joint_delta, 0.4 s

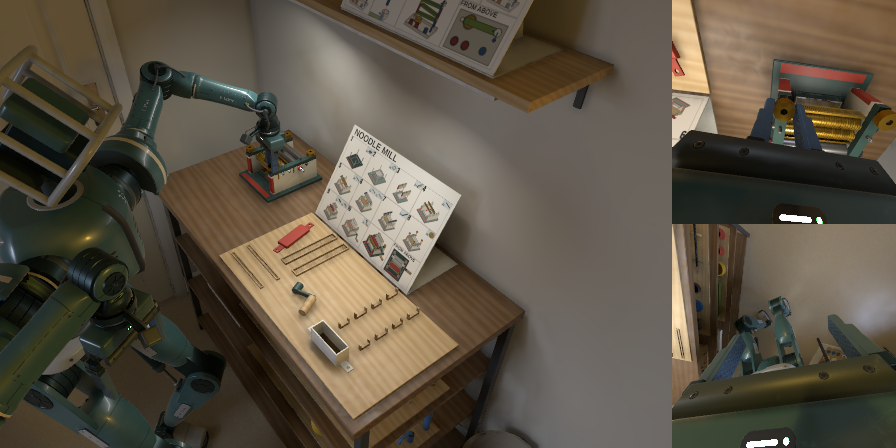R joints 129 70 -90 129 -55 109 -100, 281 -266 1114, -1 0 -100, -26 -97 0, 110. L joints 36 109 -54 96 -76 72 -150, 288 595 917, 0 0 -100, -63 77 0, 26. Torso joints 361. Base. Camera 684 -722 1854, -11 75 -65, 99 14 0

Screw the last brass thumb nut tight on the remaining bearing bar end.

L476505514500509491785512 B500500500
